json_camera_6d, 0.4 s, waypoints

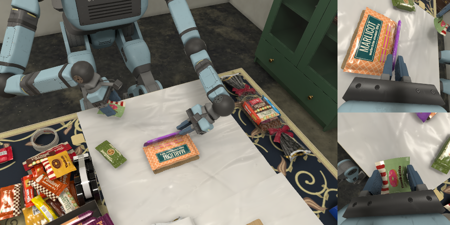R -211 -25 1062, 47 64 61, -14 73 -66, 61. L 50 63 1031, -80 51 32, -40 -85 34, 11. Camera 868, 6 -66 -75
{"right": {"position": [-0.211, -0.025, 1.062], "rotation": [0.872, -0.224, -0.436, -0.144, 0.734, -0.664], "gripper": 0.061}, "left": {"position": [0.050, 0.063, 1.031], "rotation": [-0.445, -0.145, -0.884, -0.400, -0.851, 0.341], "gripper": 0.011}}

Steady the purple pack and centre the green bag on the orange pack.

{"right": {"position": [-0.190, -0.014, 1.050], "rotation": [0.859, -0.174, -0.481, -0.222, 0.720, -0.658], "gripper": 0.061}, "left": {"position": [0.050, 0.063, 1.031], "rotation": [-0.446, -0.144, -0.883, -0.401, -0.850, 0.341], "gripper": 0.010}}
